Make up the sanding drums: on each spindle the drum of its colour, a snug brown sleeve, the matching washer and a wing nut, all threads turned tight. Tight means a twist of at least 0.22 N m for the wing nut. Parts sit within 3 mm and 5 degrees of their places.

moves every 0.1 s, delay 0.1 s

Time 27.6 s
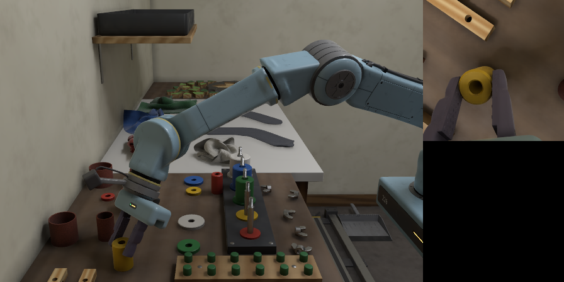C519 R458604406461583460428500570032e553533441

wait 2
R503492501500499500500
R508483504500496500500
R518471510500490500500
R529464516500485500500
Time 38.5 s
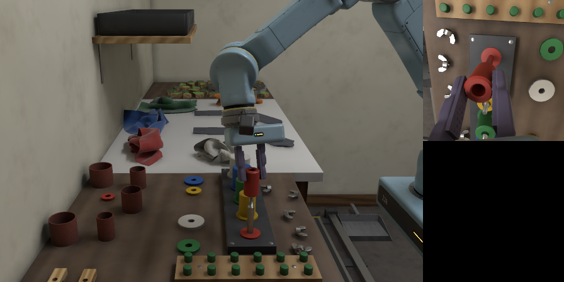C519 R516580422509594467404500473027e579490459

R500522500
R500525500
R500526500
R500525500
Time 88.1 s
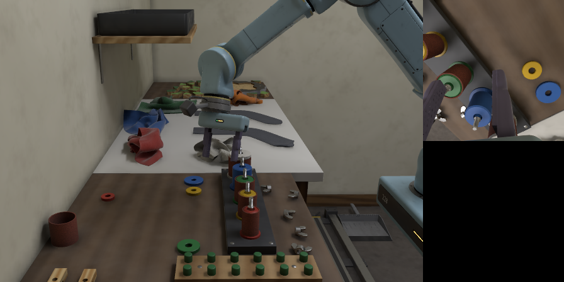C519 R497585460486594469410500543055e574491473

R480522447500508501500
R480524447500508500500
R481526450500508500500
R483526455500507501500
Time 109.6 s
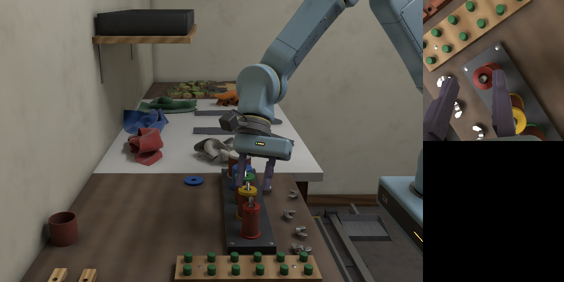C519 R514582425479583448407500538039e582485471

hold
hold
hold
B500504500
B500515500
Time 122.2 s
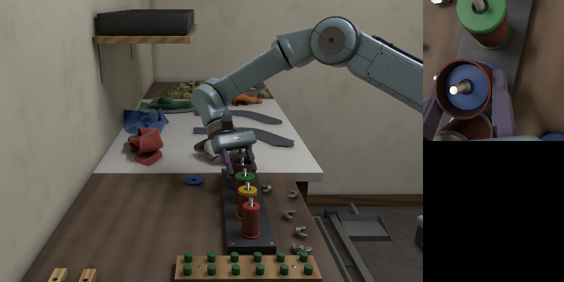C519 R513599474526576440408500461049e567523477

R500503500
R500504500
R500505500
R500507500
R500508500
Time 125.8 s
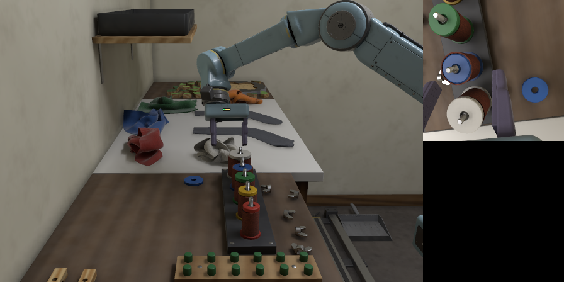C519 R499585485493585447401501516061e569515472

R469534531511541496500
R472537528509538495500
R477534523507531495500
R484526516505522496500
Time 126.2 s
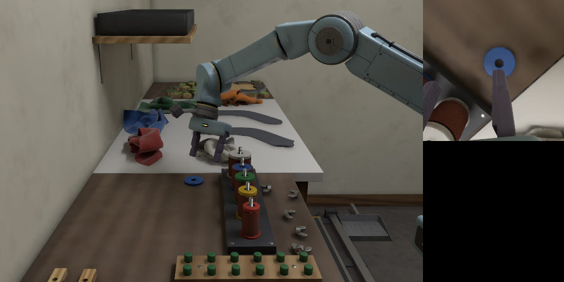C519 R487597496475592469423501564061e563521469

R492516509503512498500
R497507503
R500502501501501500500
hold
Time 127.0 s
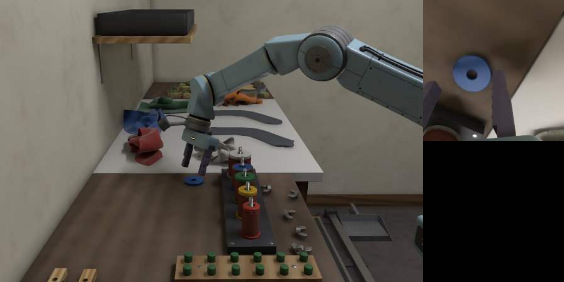C519 R483605500473594479438500579061e559527467

R501516497
R502512497
R501506498
R501502499
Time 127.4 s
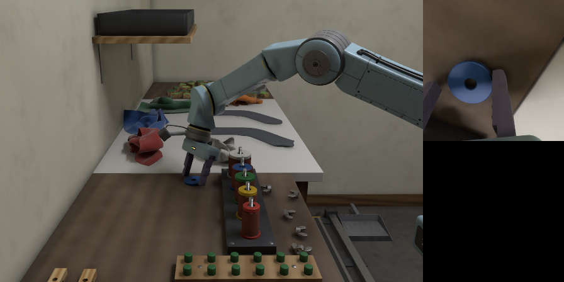C519 R483611499473594479438500579061e558529467

hold
hold
R500500501500500500481
hold
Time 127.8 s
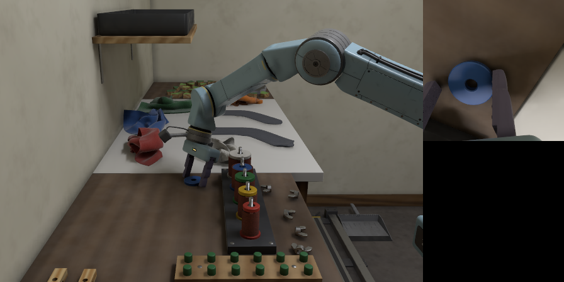C519 R483612499473594479438500579061e558529467

R500501500
hold
hold
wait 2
R500501500500500500490
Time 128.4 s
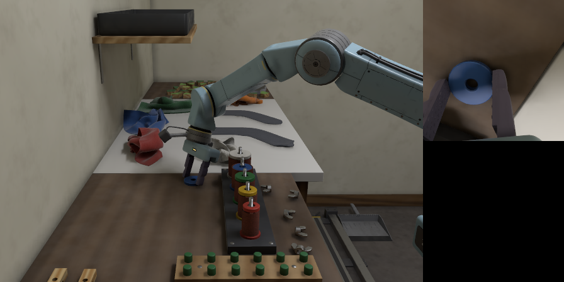C519 R483612499473594479438500579049e558529467

hold
hold
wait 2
R503494498
R507485495500498500500
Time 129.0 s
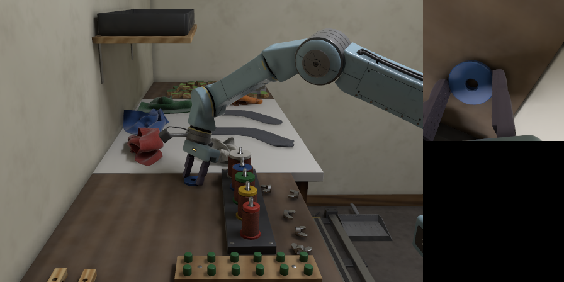C519 R483612499473594479438500579048e558528467

R513471491500496500500e513471496
R520462487500495499500
R526456484500493499500
R530456480499492500500
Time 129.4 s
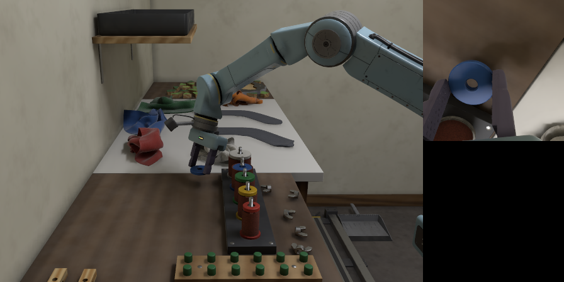C519 R489601496474594478435500576048e563517465

R534460478499491500500
R537466477500491500500
R534482478500491499500
R528498481500492499500
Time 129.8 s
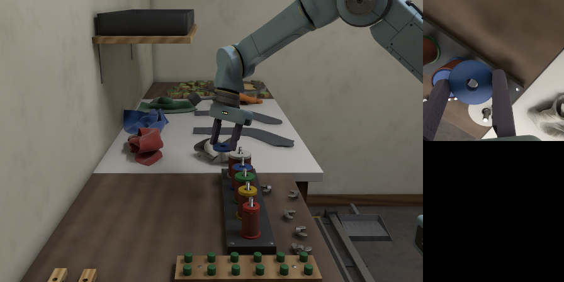C519 R505583485477594474424499566048e578495457

R518509488500495499500
R510512494500497500500
R504509498
hold
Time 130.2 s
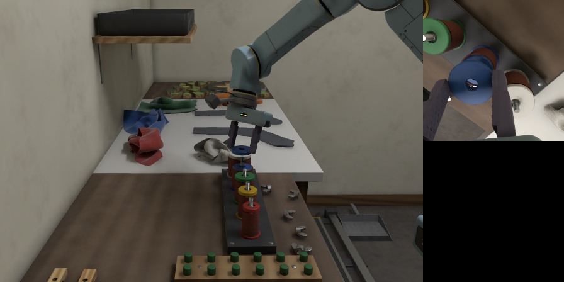C519 R512586481479594473420500560048e580493457

hold
hold
R499502499
R499504499
R499509499
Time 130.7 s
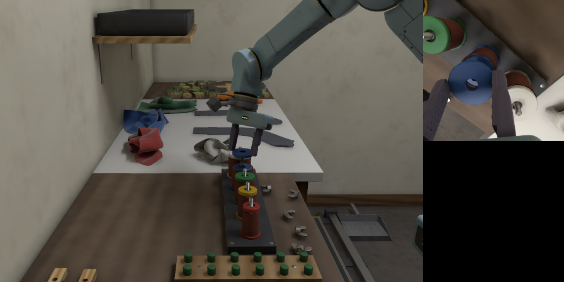C519 R512587481479594473420500560048e580493457

R500512499
R500514500
R500512500
R500509500
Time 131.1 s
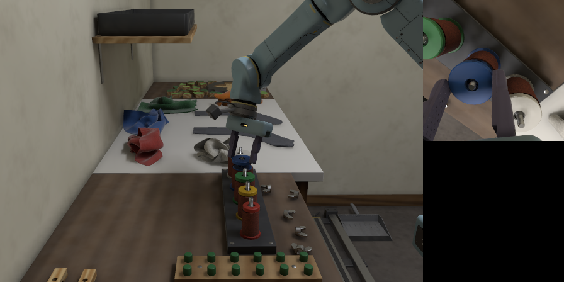C519 R512592480479594473420500560048e578496458

R500505500
hold
R500501500
hold
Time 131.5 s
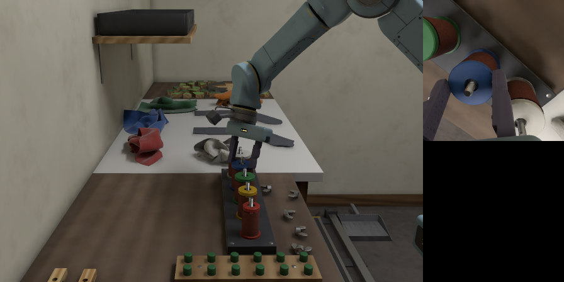C519 R512594480479594473420500560048e577496458

hold
R500501500500500500510
R500501500500500500509
hold
hold
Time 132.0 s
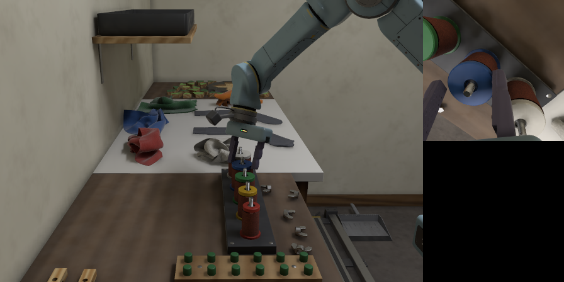C519 R512594480479594473420500560057e577496459

R500497500
R499493501
R502484501500503500500
R506472500501508499500
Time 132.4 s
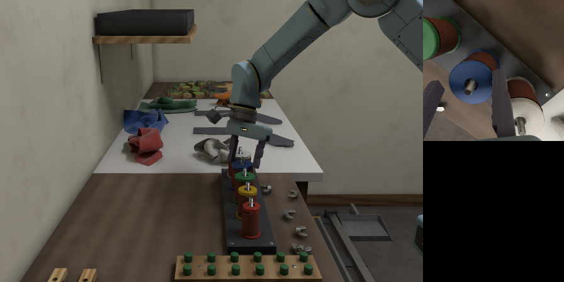C519 R512592481479594473420500560057e579495458

R515466498502515498500
R526471496502524497500
R535486495503532496491
R542504494503538494500
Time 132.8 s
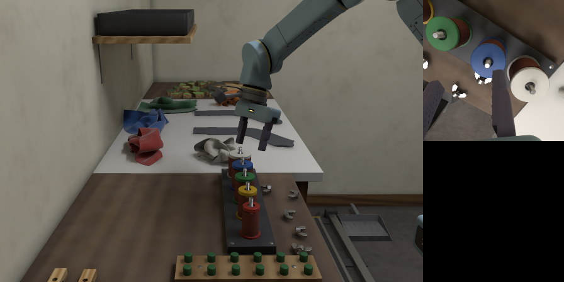C519 R518580480476595480436500576057e586486450

R543521494502540493500
R544532494501540493500
R542538493501537493500
R538541494500534494500e488507494
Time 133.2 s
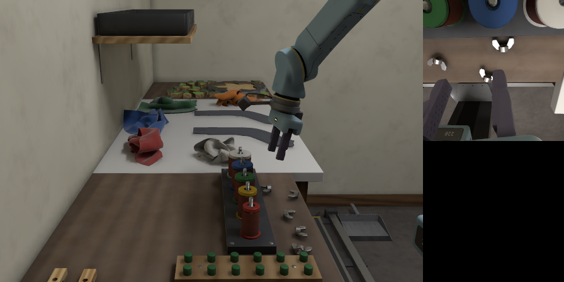C519 R540590477480598499496501600048e590481437

R528535495500526496500e487508500
R519525497499517497500e488508502
R510513498499509498500e493505502
R504506500
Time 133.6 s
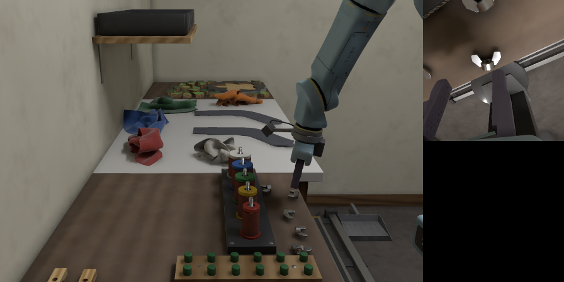C519 R551603475486599504530500595048e585484438

hold
hold
hold
R498502496
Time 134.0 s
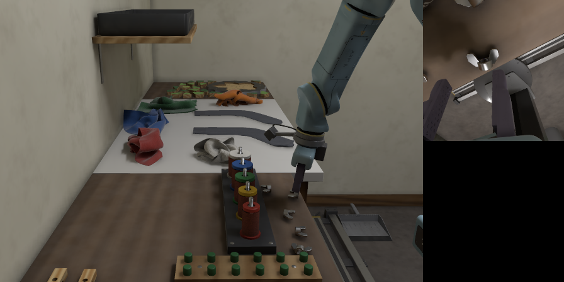C519 R551604475487599504532500595048e585484438

R496505492
R496509490
R497511491
R498510495
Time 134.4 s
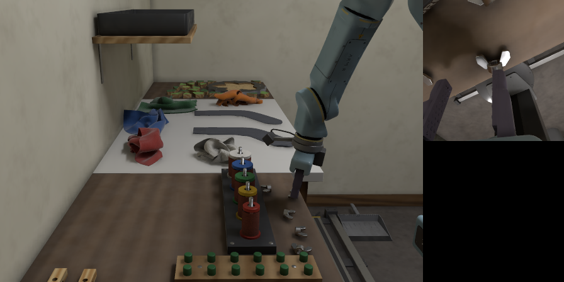C519 R550607472487599504532500595048e583486437

R499507498
R500503500
R501503500
R503503499
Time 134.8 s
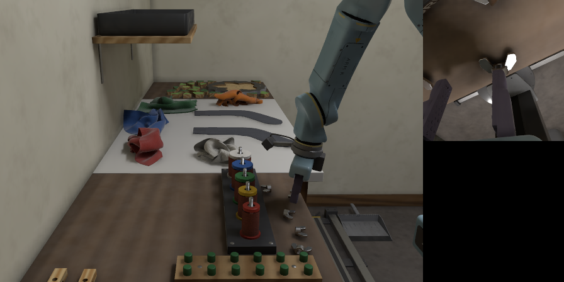C519 R549608471487599504532500595048e582486438

R505503498
R507504497
R508505497
R509505497
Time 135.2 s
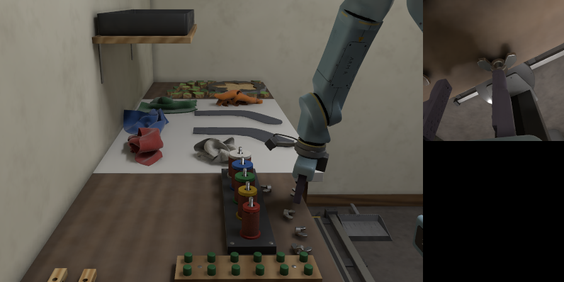C519 R552608471486599505532500595048e583486439

R508505497
R507505498
R508502498
R506497498
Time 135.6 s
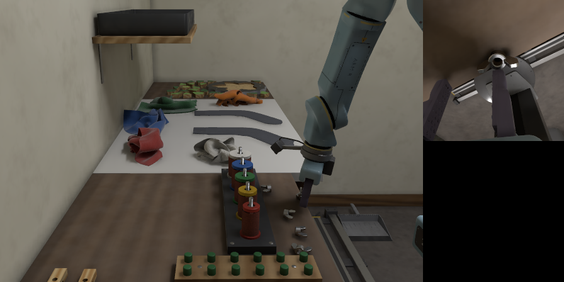C519 R556610469487599504532500595048e585485441

R502495499
R500493503500500498500
R498491508499500496500
R496492514498500494500
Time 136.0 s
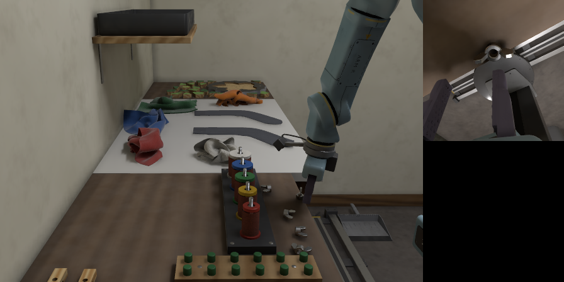C519 R556607471489599504532500595048e585484437

R495495519497500492500
R495497517497500493500
R497499512498500495500
R499499506500500497500
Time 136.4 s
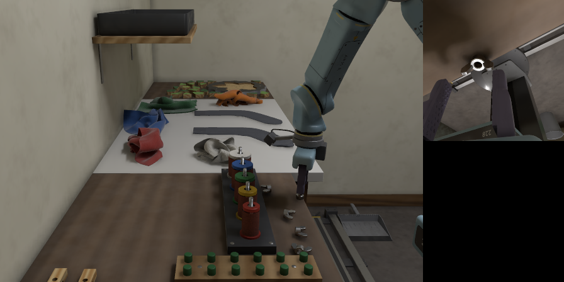C519 R554605478499600500532501595048e579488436

hold
hold
hold
R500504500
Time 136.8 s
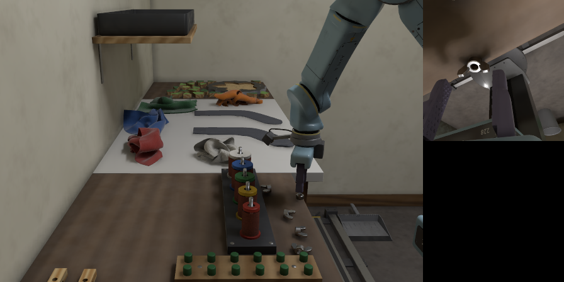C519 R554605478500600500532500595048e579488435

R500508500
R500511499
R499512498
R499509498
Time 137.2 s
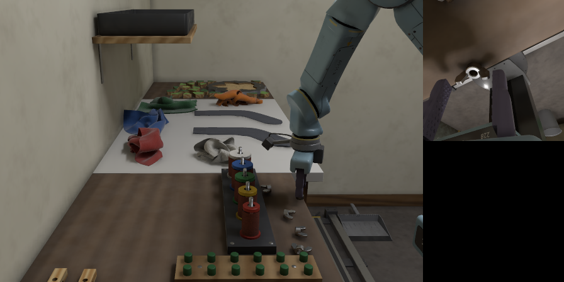C519 R554609478500600500532500595048e577490436

R499504498
hold
hold
R500500500500500500482
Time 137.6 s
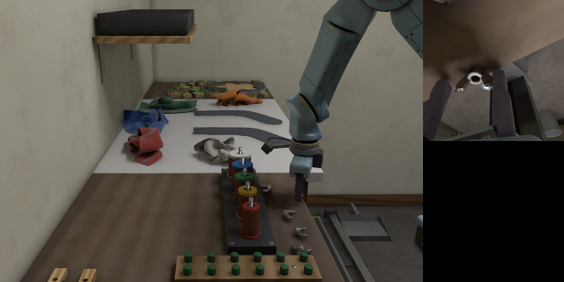C519 R553610477500600500532500595048e576491437

hold
hold
hold
hold
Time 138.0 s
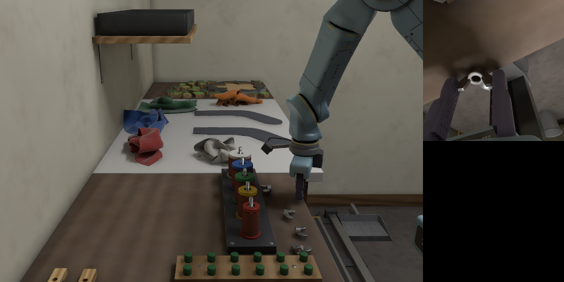C519 R553610477500600500532500595037e576491437

hold
hold
R500500500500500500490
hold
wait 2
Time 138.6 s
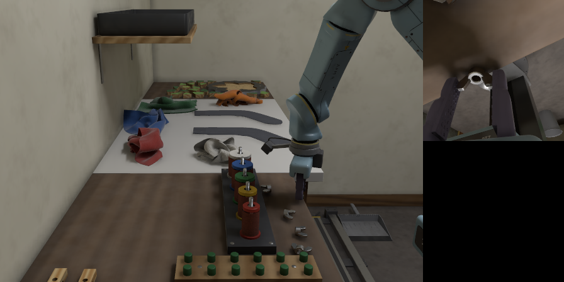C519 R553610477500600500532500595037e576491437

hold
R497492502500498500500
R492483505500494500500
R484471510500488500500
R475462515500482500500
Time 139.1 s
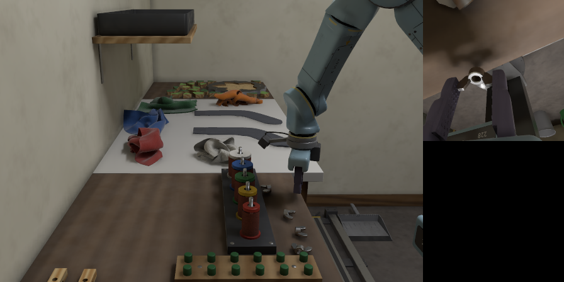C519 R549603479500600500522500598037e578489435

R467459519500476500500
R460461524500471500500
R456466527500468500500
R454471528500466500500
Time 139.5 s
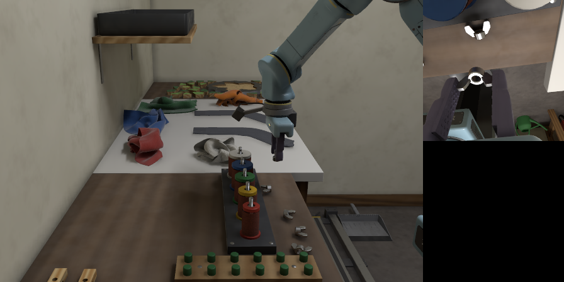C519 R533586489500600500480500598037e579489440

R456483526500467500500
R461497523500471500500
R472506516500480501500
R484509509500489501500
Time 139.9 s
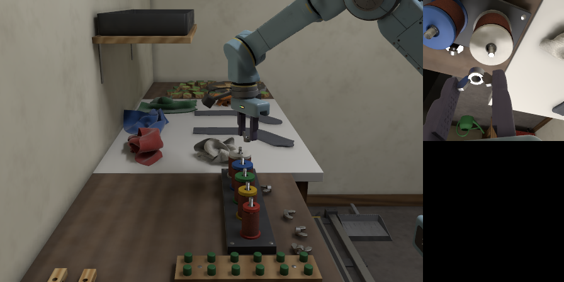C519 R516583499500600500442501581037e572497449

R494507503500495501500
hold
R500500500500500500500
hold
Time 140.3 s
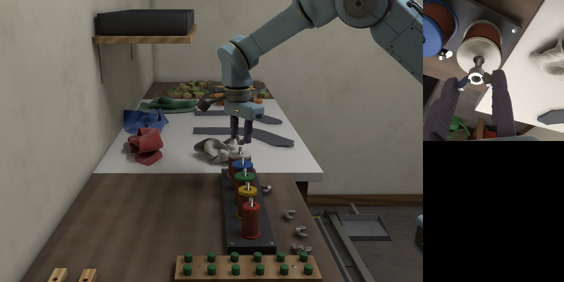C519 R515584499500600500438500579037e571499451

hold
hold
R500502500
R500503499
R500504499e500500503
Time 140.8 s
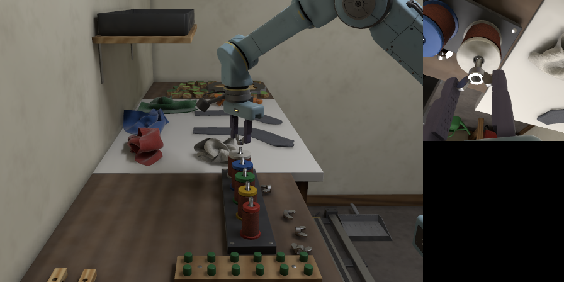C519 R515585499500600500438500579037e571499451

R499504500e500501503
R500504501e499502502
R500504500e499502501
R500504500
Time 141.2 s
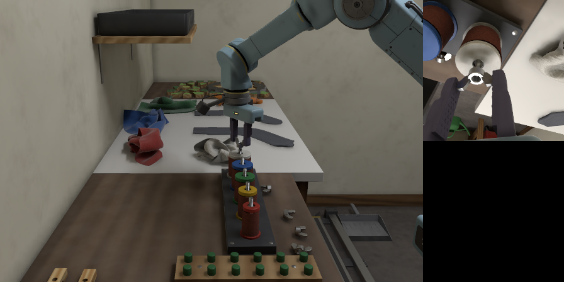C519 R514587499500600500438500579037e571500452

R500505500
R500505500
R500504500
hold
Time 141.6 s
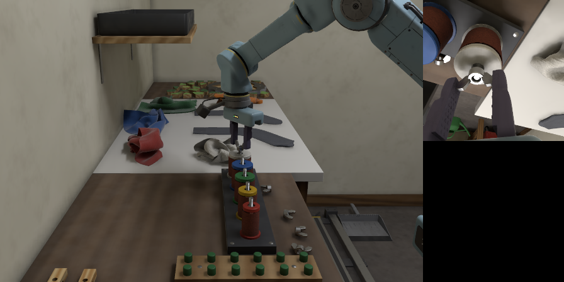C519 R515589499500600500438500579037e570501452

R500501500
hold
hold
R499500501500500500511
R497500502
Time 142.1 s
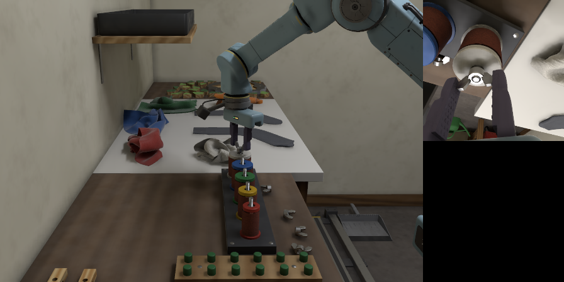C519 R515589499500600500438500579037e570501452

R492499498
R489497492
R493497483
R500498479
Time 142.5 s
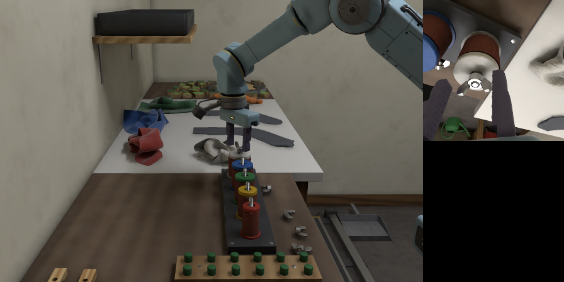C519 R511589497500600500438500579048e569501450

R504499486
R506500497500499500486
R508500513500496500500
R511499522500493500500
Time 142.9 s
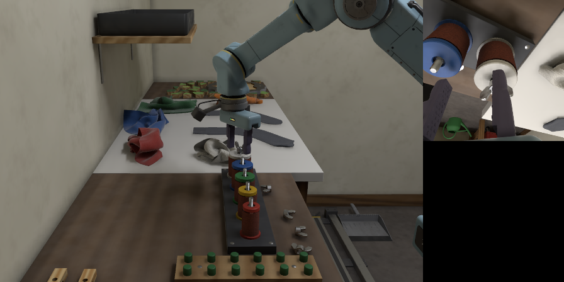C519 R513588493500600500437500578046e570499449

R519501518500491500500
R527501508500490500500
R524500490500490500500
R512500476500491499500
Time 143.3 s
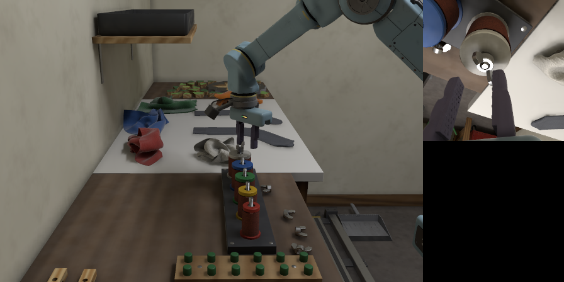C519 R522588499499600500427500569034e576495451

R493500472500491499500
R478500479500491500500
R472501495500490500500
R477501513500490500500
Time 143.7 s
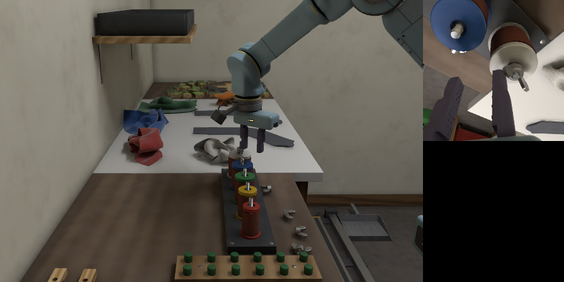C519 R517588489500600500418500558034e573496448

R491501526500491500500
R507500529500491500500
R522500520500490500500
R529500505500490500500
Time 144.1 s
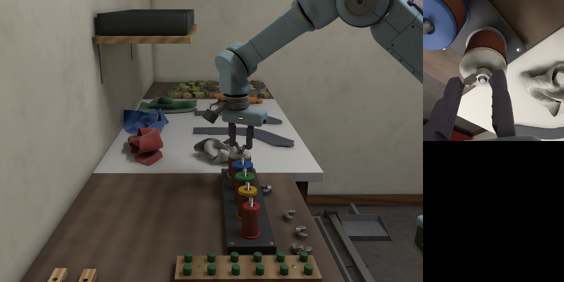C519 R516589499500600500411500545034e574498455

R522500486500491500500
R511500474500491500500
R492500472500491500500
R478500480500491500500
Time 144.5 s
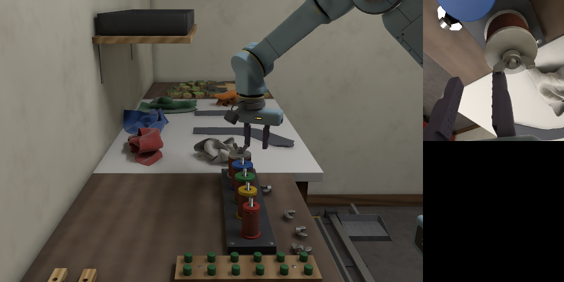C519 R523589494500600500406500534034e578493453

R472501498500490500500
R477501517500490500500
R493501528500491500500e497512523
R509500530500491500500
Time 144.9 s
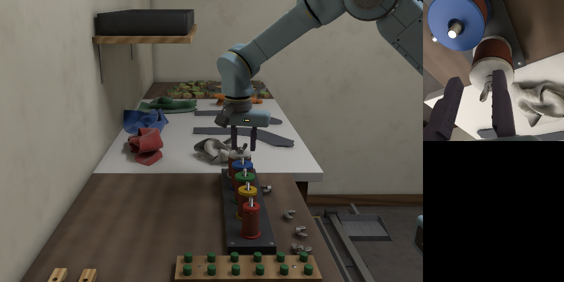C519 R513589494500600500402500518034e574499456

R523500518500491500500
R528501500500491500500
R521500481500490500500
R508500471500490500500
